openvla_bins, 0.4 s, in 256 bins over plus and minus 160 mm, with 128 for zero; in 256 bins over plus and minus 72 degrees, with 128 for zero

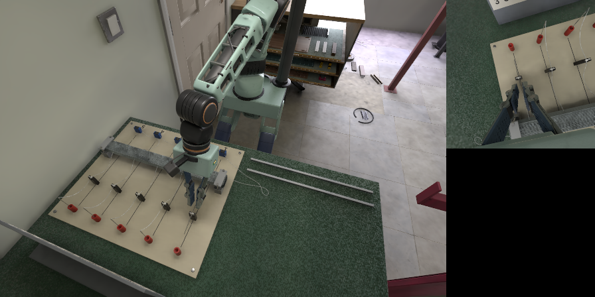R -79 144 615, -9 82 57, -94 -26 22, 13. Base. Camera 644, -2 -62 -78

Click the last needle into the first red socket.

121 142 112 103 122 133 25 128 128 128
